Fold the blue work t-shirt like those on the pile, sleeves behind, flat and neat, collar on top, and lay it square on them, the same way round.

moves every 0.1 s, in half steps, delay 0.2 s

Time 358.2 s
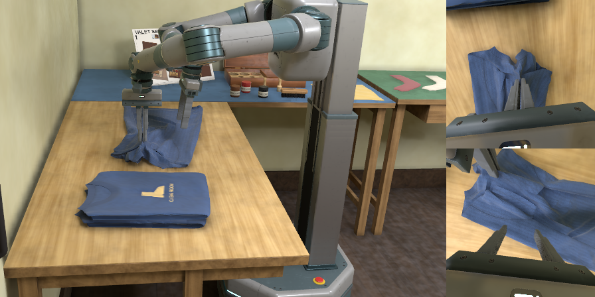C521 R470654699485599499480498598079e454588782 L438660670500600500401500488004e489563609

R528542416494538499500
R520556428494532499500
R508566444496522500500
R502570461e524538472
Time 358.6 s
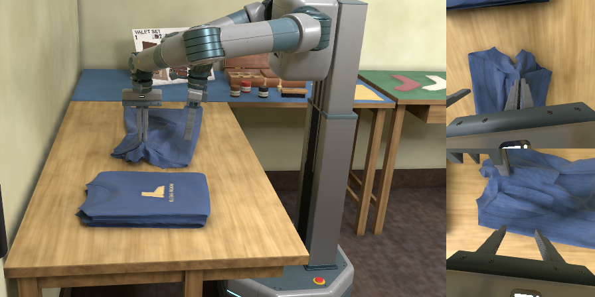C521 R476660684486599499502501600079e459595766 L438660670500600500401500489004e489563609

R498562477497506501500e518530486
R498550486e512522492
R498530495498502499500
hold
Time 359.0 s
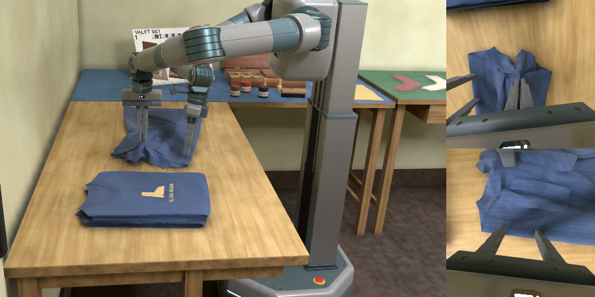C521 R476670677486599499510502599079e463602760 L438660670500600500401500488004e489563609

R500504500
hold
hold
hold
R506502501 L504502502
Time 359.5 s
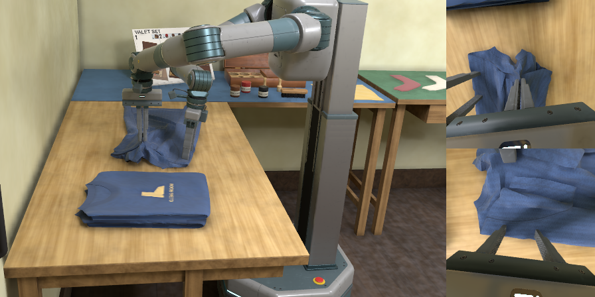C521 R476673676487599499511502599079e464603759 L438660670500600500401500489004e489563609

R513502501498496499500 L505508503
R521502503498494499500 L509514504
R528502502500492500500 L512520503
R536502503501490498500 L515526505
R542502504501490498500 L515532505500502500500
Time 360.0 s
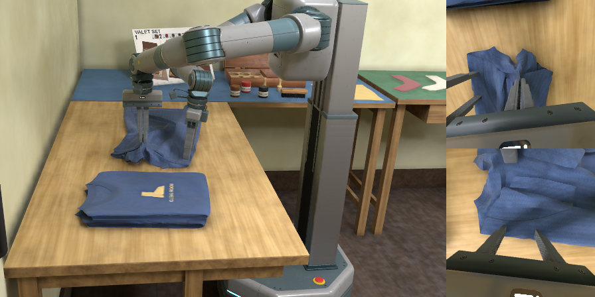C521 R477673676487599499509502600079e465604759 L438661670500600500401500488004e489564609

R547502504500488496500 L517536506
R547502504500488496500 L517536506
R545500503500490496500 L517534506
R540500503501490498500 L515530505
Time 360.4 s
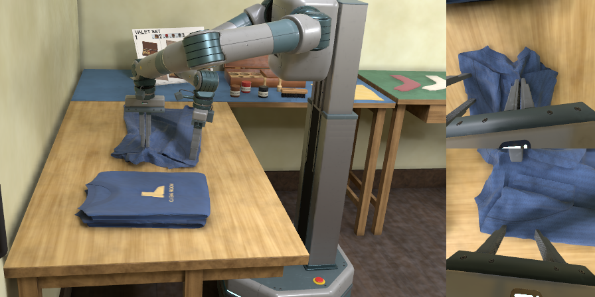C521 R483673677488599499504501600079e465604758 L440666670500600500401500489004e489567609

R534500503501492498500 L512522503
R525502503 L509516504
R516500503
hold
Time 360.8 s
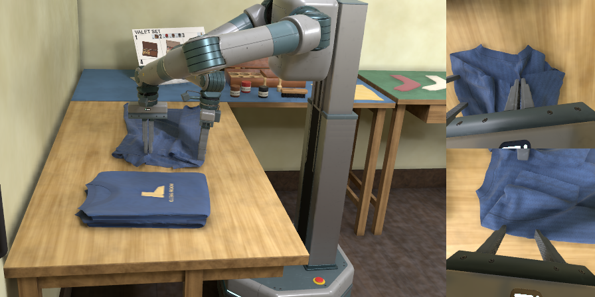C521 R489673677489599499498501600079e466605757 L443671671500600500401500489004e490570609

hold
hold
L502498501
hold
hold
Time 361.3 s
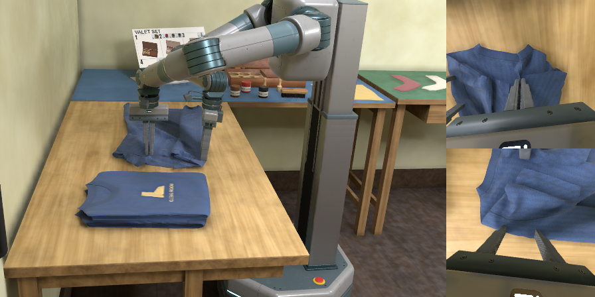C521 R490673677489599499497500600079e467606756 L443673671500600500401500489004e490571609

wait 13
R504500502 L504502502502500492510
R504502502 L505504503503500484513
L510504502503500484500
R505502503 L512500503
L512500503
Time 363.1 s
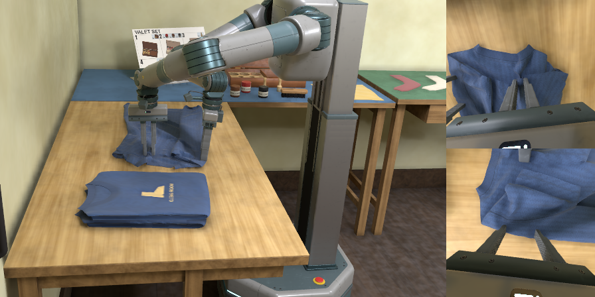C521 R491673677489599499497500600079e467606756 L444673671504600501401504489017e489572610

R505502503498498499500 Le495496506
hold
L504498502
hold
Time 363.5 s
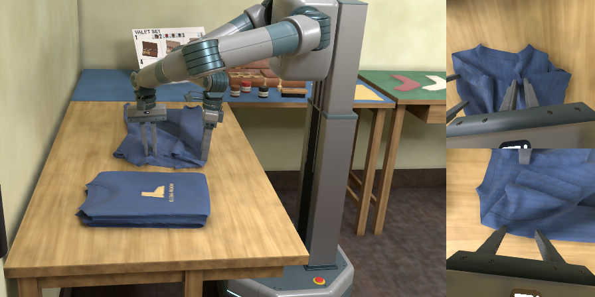C521 R491674677489599499497500600079e467606756 L445673671508600502401508489018e489572610

hold
hold
R505500503
R508500502
R513502501499498497500
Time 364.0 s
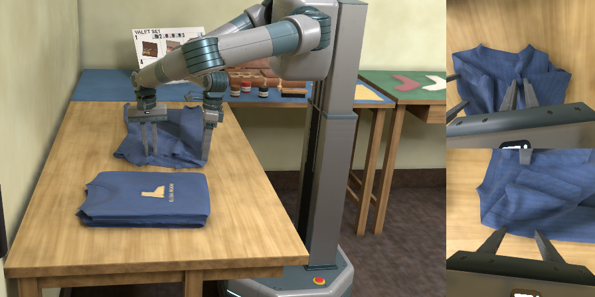C521 R491674677489599499496500600079e467606756 L445673671508600502401508489018e489571610

R516502503
R521502503499496497500
R525502503499494497500
R527502504500494496500e501500498
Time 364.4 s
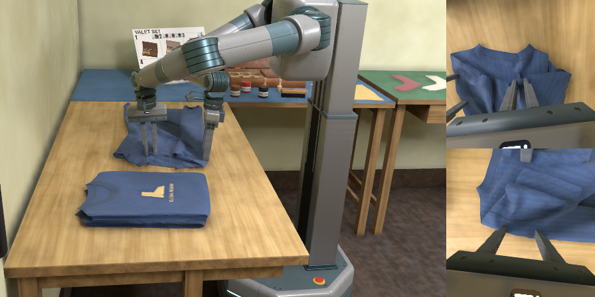C521 R492674677490600499495500600079e467606756 L445673671508600502401508489018e489571610

R529502505500494496500
R527500504
R523500502499496497500
R519500502499496497500
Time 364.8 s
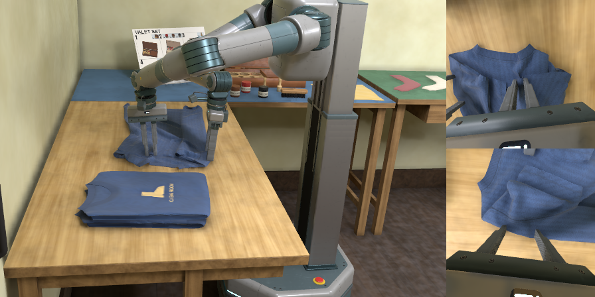C521 R496674677491600500492500600079e467606755 L445673671508600502401508489018e489571610

R514500502
hold
R507500503
hold
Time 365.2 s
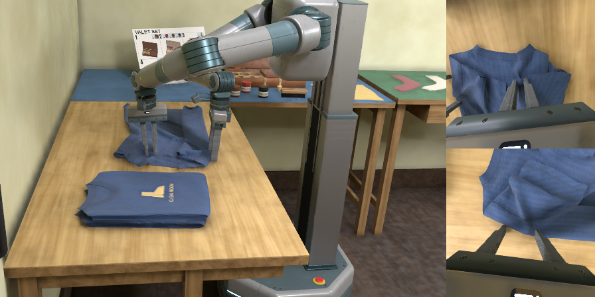C521 R499674677492600499490500599079e468607754 L445673671508600502401508489018e489571610

hold
hold
L499490502500500500491
L499480502500500500491
L499480502500500500495
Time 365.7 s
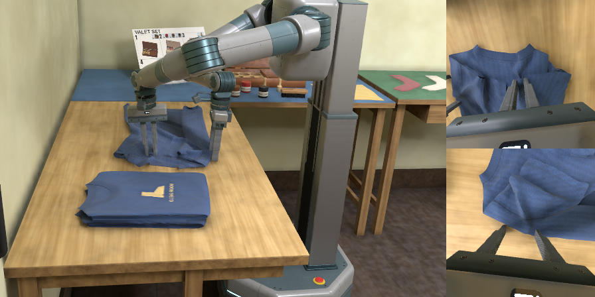C521 R499674678493600499490500599079e468607754 L445673671508600502401508489018e489571610

hold
hold
hold
hold
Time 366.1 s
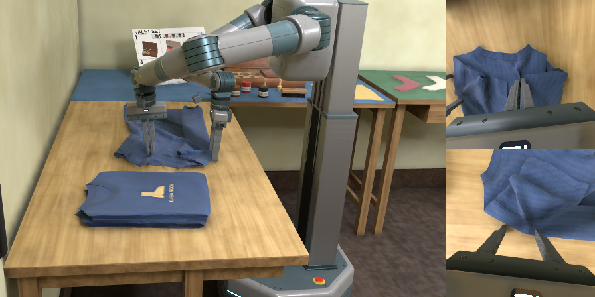C521 R499674678493600499490500599079e468607754 L445671671508600502401509489005e489570610

L502496501500500500490
hold
hold
hold
hold
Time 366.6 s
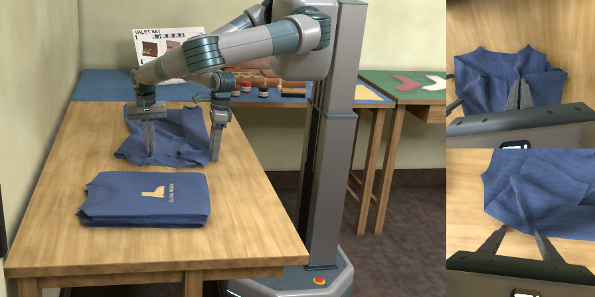C521 R499674678493600499490500599079e468607754 L445671671509600502401509489004e489570610

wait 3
L501494503499500502500
L499488502
L497480501498500504500
L497472501497500505500
L495466502498500508500
L493460501498500510500
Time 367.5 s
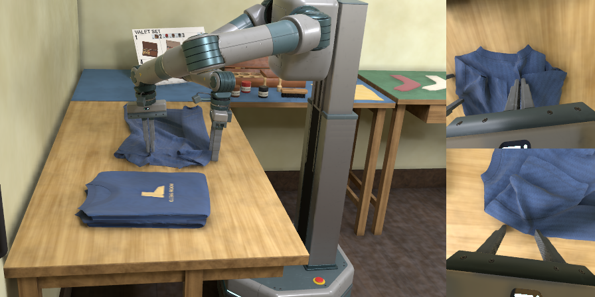C521 R499674678493600499490500599079e468607754 L445669671508600502401508489004e489569610

L495460502498500508500
L496464500498500508500
L497470501499500506500
L497478501
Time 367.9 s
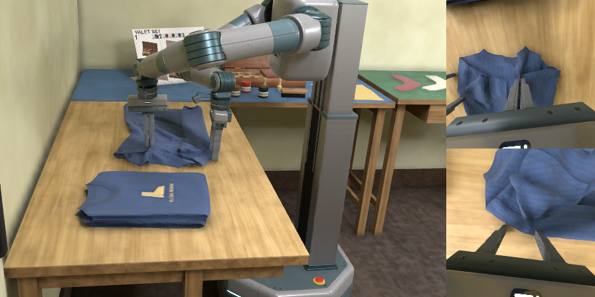C521 R499674678493600499490500599079e468607754 L444664671503600501401503489004e490565608

L497484501
L499490502499500502500
hold
hold
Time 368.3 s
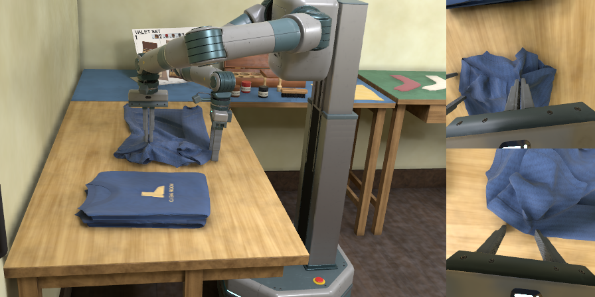C521 R499674678493600499490500599079e468607754 L443660671501600500401501489004e491563607

hold
hold
R501492503500498500500
R501482503500496500497
R502468501500494500500 L502500501
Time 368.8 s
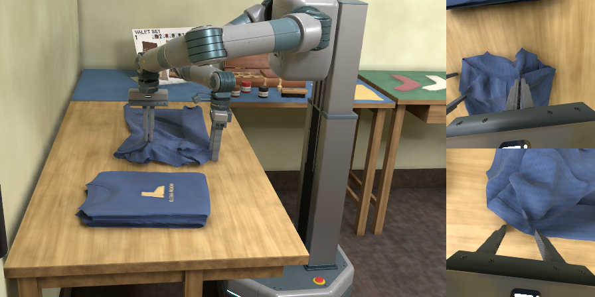C521 R499674678493600499490500599079e468607754 L443660671500600500401500489004e491563607

R499456502499492502496
R502444501500490504500 L502502501
R502436501500486504493 L501502503
R502438501503478508500 L501504503
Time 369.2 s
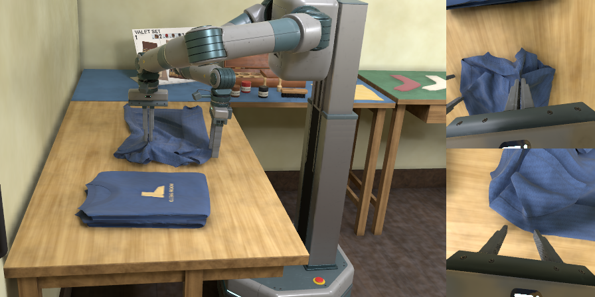C521 R499670678492600499487500599072e467605754 L443660671500600500401500489004e491563607

R501446498505470509493
R499460497506464511500 L501504503
R494470495508460512493
R490478493508458515500 L502504501
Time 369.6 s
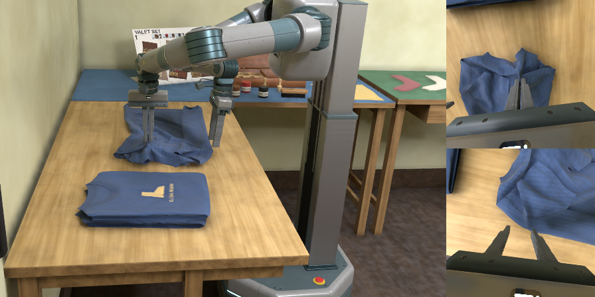C521 R499661677489599499476498597058e465598752 L443661671500600500401500489004e491564607

R486480491508458515493e495450473
R483482490508458515500e496452476 L501504503
R481484489508458515493
R477486487509458513500 L501502503
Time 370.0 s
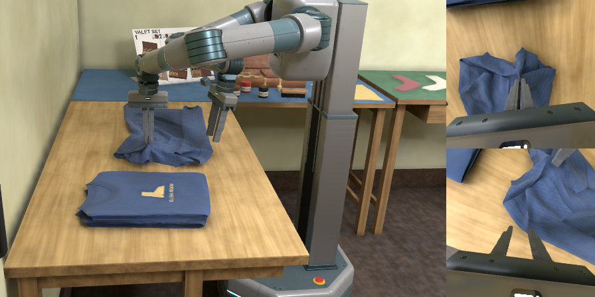C521 R497657676482598500455492589044e465591747 L443661671500600500401500489004e490564607

R475488486508458515493 L501502503
R472488485508458515500 L502504501
R472490485508458515493
R472492485508456515500 L501504503
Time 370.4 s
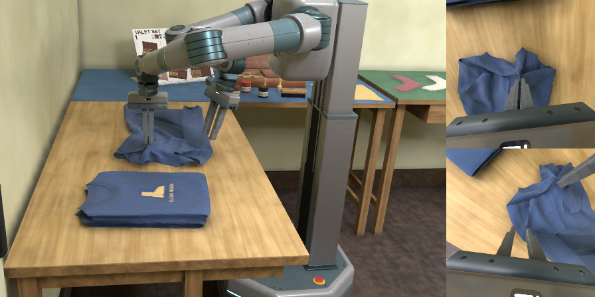C521 R494654674474597500437483576030e464584744 L443662671500600500401500489004e490565607

R473494483508456515494 L499502502
R472496485511458514500 L499502502
R470498484511458514496 L501502503
R466502482514460513500 L501504503
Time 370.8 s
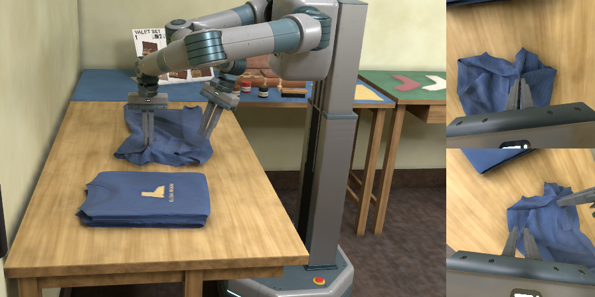C521 R489653671466594497422474557017e464579742 L443663671500600500401500489004e490565608

R463508480516460514496 L501504503
R460512477516460514500 L501504503
R456516477517460515500 L501504503
R456522477518460513500 L502504501
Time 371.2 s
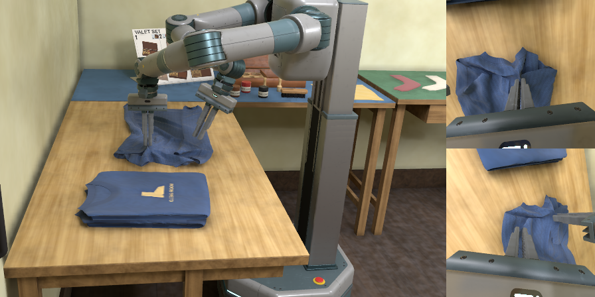C521 R484654668460592495414464536009e464575739 L442664671500600500401500489004e490566608

R456526480518460513491e508484484 L502504501
R457528482518460513500e506488487 L502506501
R462532487516460512500e505510494 L501506503
R468542492513470510500e501538507 L501506503
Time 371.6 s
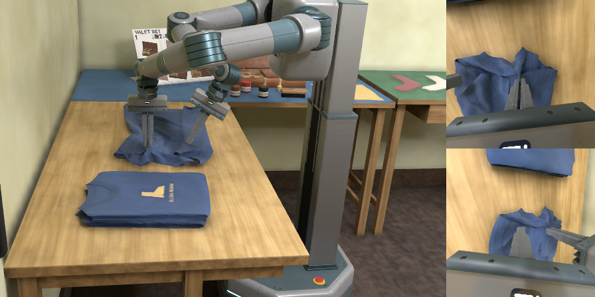C521 R476658664455589495411455512000e466572736 L442665671500600500401500489004e490566608

R473552496508480506500e502554510 L501506503e497502507
R478554499505488504500e505566513
R485550500e506568516 L502502501
R491542500502496501500e507558514 L502502501
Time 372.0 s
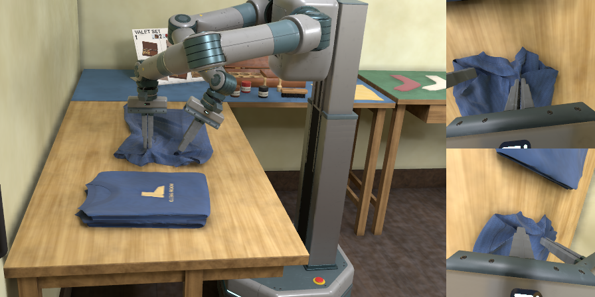C521 R471664661451587494414450492000e467576736 L442666671500600500401500489004e490567608

R495532502e505538509
R497520501500498500500 L501500503
hold
hold
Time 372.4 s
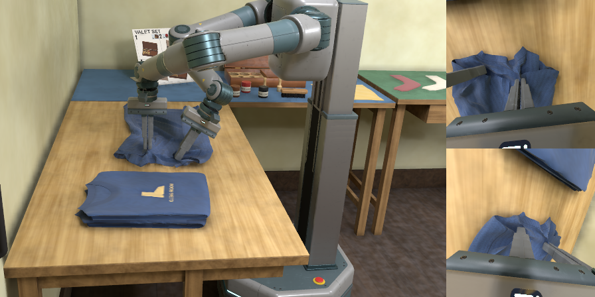C521 R468672661450587494414450488000e468585738 L442667671500600500401500489004e490567608

hold
hold
hold
L499496502500500500509
L496496500
